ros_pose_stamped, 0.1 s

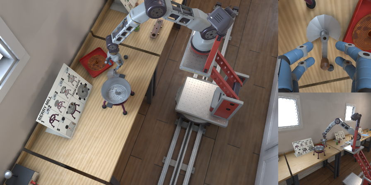R 686 302 141, 2 1 -100, 97 -24 2, 44, tips 19 -30 147, 18 30 147, -18 31 147, -18 -30 147. Base. Camera 156 1130 1703, 17 -39 -91, -94 -35 -2
pose: {position: {x: 0.6860, y: 0.3024, z: 0.1413}, orientation: {x: 0.786, y: 0.618, z: 0.012, w: 0.002}}
gripper: {position: 0.0439}
thumb: {thumb_x: 0.0188, thumb_y: -0.0300, thumb_z: 0.1466}
index: {index_x: 0.0184, index_y: 0.0299, index_z: 0.1471}
middle: {middle_x: -0.0184, middle_y: 0.0307, middle_z: 0.1467}
ring: {ring_x: -0.0184, ring_y: -0.0302, ring_z: 0.1467}
base: {forward: 0.0000, left: 0.0000, turn_left: 0.000}

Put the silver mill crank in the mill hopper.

pose: {position: {x: 0.6863, y: 0.3022, z: 0.1389}, orientation: {x: 0.789, y: 0.615, z: 0.004, w: 0.003}}
gripper: {position: 0.0440}
index: {index_x: 0.0184, index_y: 0.0300, index_z: 0.1470}
middle: {middle_x: -0.0184, middle_y: 0.0303, middle_z: 0.1466}
ring: {ring_x: -0.0184, ring_y: -0.0300, ring_z: 0.1466}
base: {forward: 0.0000, left: -0.0002, turn_left: 0.000}
